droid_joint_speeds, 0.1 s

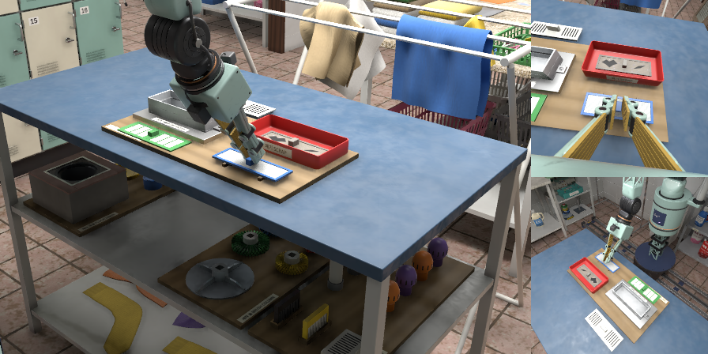R joints -8 43 130 9 -28 -2, 789 76 55, 56 0 -83, 0 -100 0, 13. Torso joints 164. Camera -170 -772 645, 68 57 -45, 65 -76 0

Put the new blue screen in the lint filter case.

[0.00, -0.11, 0.02, 0.03, 0.09, -0.03, 1.00, 0.000]
